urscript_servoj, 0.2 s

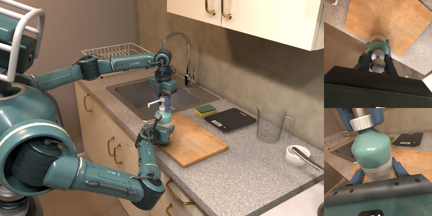R joints 56 13 -79 81 -13 -30 -105, 603 112 99, 77 60 -22, 61 -79 -1, 70. L joints 93 13 -82 52 -93 99 56, 598 108 200, 0 0 -100, 29 -96 -1, 34. Torso joints 477. Camera -8 -896 781, 46 77 -45, 86 -52 -1
servoj([0.9735, 0.2248, -1.3874, 1.4177, -0.2339, -0.5165, -1.8409]) # right
rq_move(94) # right
servoj([1.6270, 0.2241, -1.4252, 0.9088, -1.6262, 1.7347, 0.9782]) # left
rq_move(177) # left
set_torso([0.477])

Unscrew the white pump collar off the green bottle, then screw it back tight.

servoj([0.9724, 0.2269, -1.3861, 1.4226, -0.2401, -0.5176, -1.8421]) # right
rq_move(108) # right
servoj([1.6293, 0.2307, -1.4322, 0.9217, -1.6213, 1.7308, 0.5311]) # left
rq_move(255) # left
